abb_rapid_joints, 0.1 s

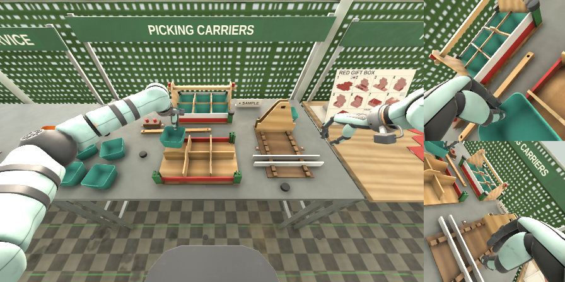R joints 77 110 -74 122 108 -48 27, 439 -364 243, 0 0 -100, 94 34 0, 15, tips 12 25 104, 18 53 105, 3 53 105. L joints 74 43 -61 76 85 -85 70, 619 161 121, -20 1 -98, -98 5 20, 0, tips 13 -32 105, 18 -43 106, 3 -45 105. Torso joints 253. Base. Head 0 42. Camera 136 -1 577, 66 0 -75, 0 -100 0
T_ROB_R: MoveAbsJ [77.2,110.0,-74.2,122.4,107.7,-48.3,26.9], vmax, fine, tool0;
T_ROB_R: g_MoveTo 15.5;
T_ROB_R: Set_thumb [12.3,25.1,104.3];
T_ROB_R: Set_index [18.0,53.3,105.1];
T_ROB_R: Set_middle [2.9,53.1,105.0];
T_ROB_L: MoveAbsJ [73.8,43.3,-60.7,75.6,84.6,-84.7,69.5], vmax, fine, tool0;
T_ROB_L: g_MoveTo 0.0;
T_ROB_L: Set_thumb [12.6,-32.0,104.9];
T_ROB_L: Set_index [18.0,-43.4,105.9];
T_ROB_L: Set_middle [3.1,-44.7,105.1];
Set_torso [253.5];
Set_base [0.0,0.0,0.0];
Set_head [-0.1,42.0];

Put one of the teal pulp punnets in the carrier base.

T_ROB_R: g_MoveTo 15.2;
T_ROB_R: Set_thumb [12.2,25.4,104.2];
T_ROB_R: Set_middle [2.9,53.6,105.5];
T_ROB_L: MoveAbsJ [72.6,42.8,-61.6,76.0,81.1,-83.6,73.8], vmax, fine, tool0;
T_ROB_L: Set_thumb [13.5,-38.6,102.9];
T_ROB_L: Set_index [17.6,-39.6,104.8];
T_ROB_L: Set_middle [3.5,-42.5,103.9];
Set_base [0.1,0.1,0.0];
